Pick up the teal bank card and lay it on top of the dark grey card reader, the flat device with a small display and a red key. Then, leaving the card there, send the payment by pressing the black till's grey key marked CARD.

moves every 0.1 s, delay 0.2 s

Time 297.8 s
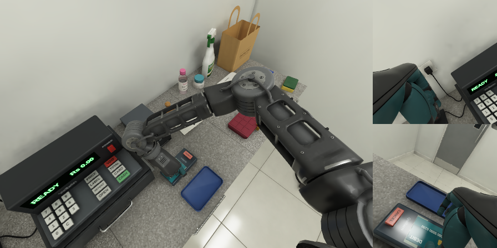C555 R489656307510598515574503433036t515512613i515582613m506544568r490542560e544576328 L398580236493599511571513431000t521456581i517452625m506457574r490460566e398580136 E459556

R539473525m500500502 L534533537504496503500
R543480528r500499501 L534533538504496503500
R542485527 L533533537505497503500
R539489525 L533533537505497503500
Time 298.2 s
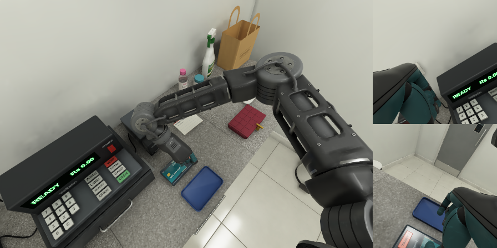C555 R499642314509598515574503433036t515512612i515582613m506543573r490541565e557568331 L411594251488598517574520436000t521456581i517452625m506457574r490460566e395593156 E459556

R534490521e533492498 L532533537505496504500
R528492518 L532533538504496504500
R522493515 L531534539504496504500
R516495510 L529534539504496503500
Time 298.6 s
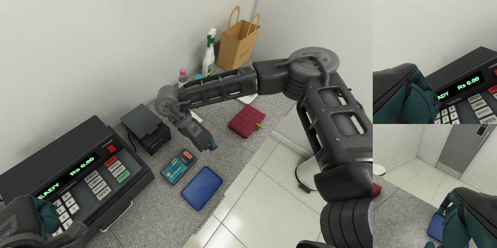C555 R515636324509598515574503433036t515512612i515582613m506544574r490540566e574565331 L425607266483596522576527441000t521456581i517452625m506457574r490460566e399605176 E459556

R510496506 L527532538504497502500
R505498503 L523529536
R501500501 L518526533501500501500
L513522529
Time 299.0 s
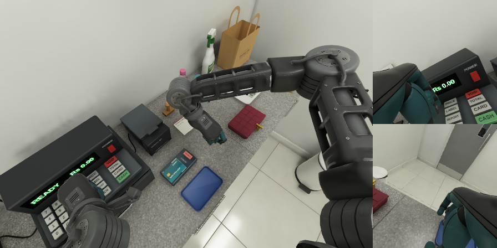C555 R522634329510598515574503433036t515512612i515582613m506544574r490540566e581564330 L437621282478594526578533447000t521456581i517452625m506457574r490460566e408614193 E459556

L510518523
L507513517
L504508511
hold
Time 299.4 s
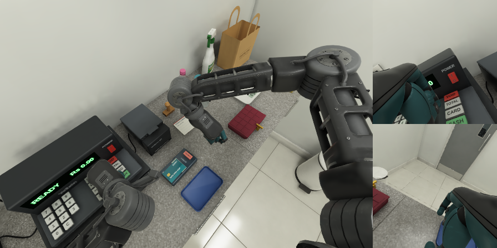C555 R523634329510598515574503433036t515512612i515582613m506544574r490540566e582564330 L443630294476594526577534447000t521456581i517452625m506457574r490460566e415617201 E459556

L500501501
hold
hold
L497507502
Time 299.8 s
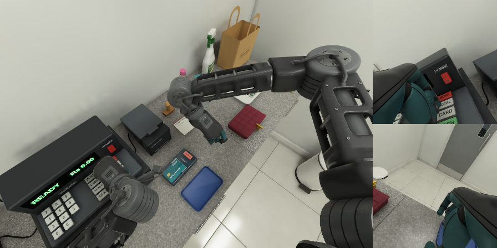C555 R523634329510598515574503433036t515512612i515582613m506544574r490540566e582564330 L444632296477594526577534447000t521456581i517452625m506457574r490460566e417618203 E459556

L494513504
L493518504
L495516503
L497515502
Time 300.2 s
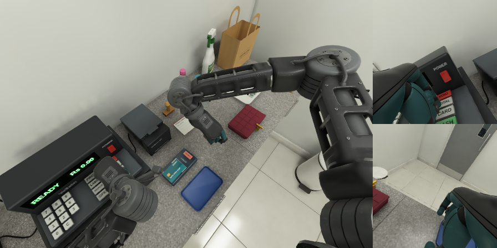C555 R523634329510598515574503433036t515512612i515582613m506544574r490540566e582564330 L443635297477594526577534447000t521456581i517452625m506457574r490460566e417619202 E459556

L499512501
L500510500e499500498
L500507500
L500505500
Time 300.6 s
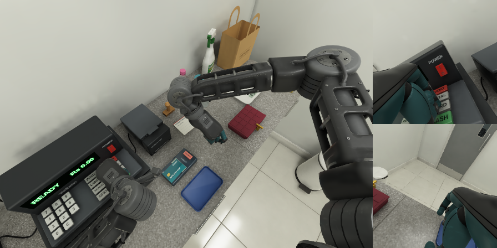C555 R523634329510598515574503433036t515512612i515582613m506544574r490540566e582564330 L442640298477594526577534447000t521456581i517452625m506457574r490460566e417620200 E459556

L500503500
L500493499
L501479499i500499500
L505462495
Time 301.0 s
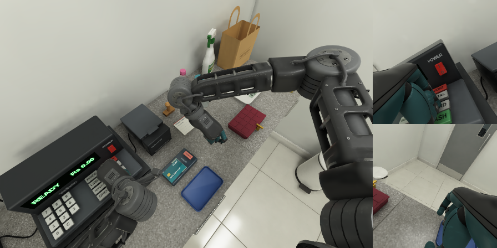C555 R523634329510598515574503433036t515512612i515582613m506544574r490540566e582564330 L441641298477593527577535447000t521456581i517453624m506457574r490460566e417620200 E459556

L510453490e497488513
L518458482i500498501e499489513
L524467477i500498501e506499511
L525478478500501500500e530529503
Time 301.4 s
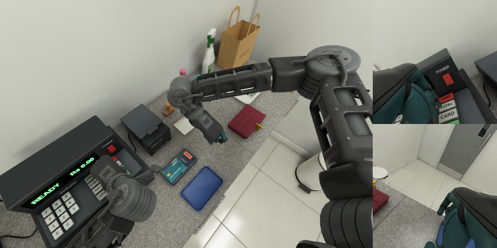C555 R523634329510598515574503433036t515512612i515582613m506544574r490540566e582564330 L444626295477593527577534447000t521456581i518454624m506457574r490460566e416616205 E459556

L521485482e557554495
L515491485499499499500e564554491
L512493487e553536493
L508494490e535520496
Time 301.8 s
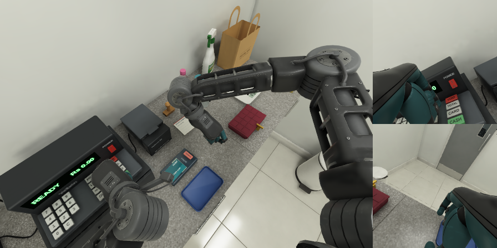C555 R523634329510598515574503433036t515512612i515582613m506544574r490540566e582564330 L452618288477594527577534446000t521456581i518452625m506457574r490460566e426626205 E459556

Le518510498
hold
hold
hold
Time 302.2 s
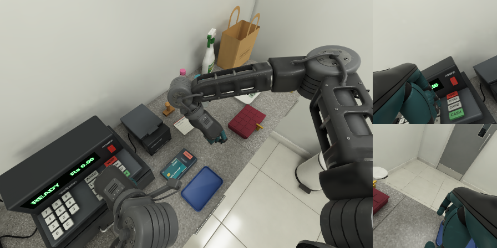C555 R523634329510598515574503433036t515512612i515582613m506544574r490540566e582564330 L456616284477594526578533447000t521456581i518452625m506457574r490460566e442636203 E459556

hold
hold
hold
hold
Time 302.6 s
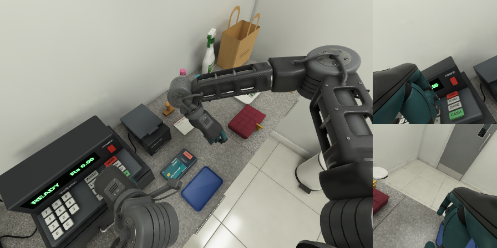C555 R523634329510598515574503433036t515512612i515582613m506544574r490540566e582564330 L456616284477594526578534447000t521456581i518452625m506457574r490460566e442636203 E459556

hold
hold
hold
hold
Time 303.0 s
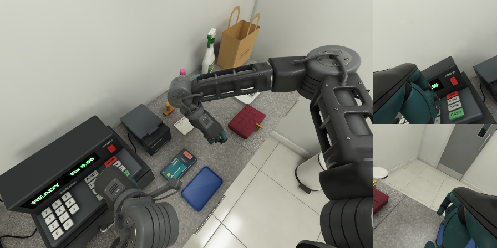C555 R523634329510598515574503433036t515512612i515582613m506544574r490540566e582564330 L456616284477594526578534447000t521456581i518452625m506457574r490460566e442636203 E459556

hold
hold
hold
hold
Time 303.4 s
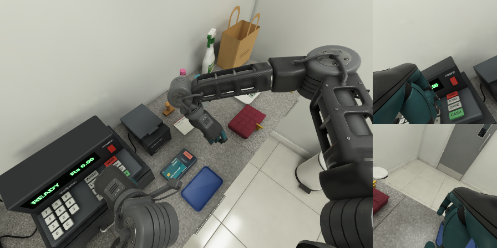C555 R523634329510598515574503433036t515512612i515582613m506544574r490540566e582564330 L456616284477594526578534447000t521456581i518452625m506457574r490460566e442636203 E459556

done
